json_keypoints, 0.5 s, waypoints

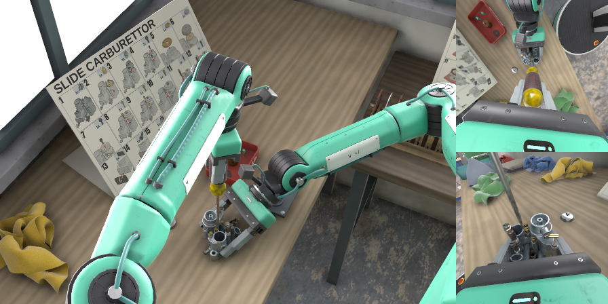R 561 -60 20, 29 84 -46, 94 -33 0, 75. L 556 -58 255, 4 8 -100, -82 57 1, 31. Base. Camera 139 433 1053, 40 -51 -76, -79 -61 -1
{"right": {"points": [525.7, -160.5, 76.0, 515.9, -44.4, 20.3, 605.5, -75.9, 20.0]}, "left": {"points": [550.7, -67.3, 374.9, 535.2, -43.2, 255.6, 576.9, -72.1, 255.1]}, "base": [0.0, 0.0, 0.000]}

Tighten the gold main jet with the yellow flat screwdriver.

{"right": {"points": [527.2, -161.1, 75.5, 520.7, -46.9, 19.5, 601.4, -74.2, 19.2]}, "left": {"points": [560.1, -67.6, 373.2, 546.0, -62.2, 253.8, 564.1, -53.6, 253.7]}, "base": [-0.2, 0.6, 0.000]}
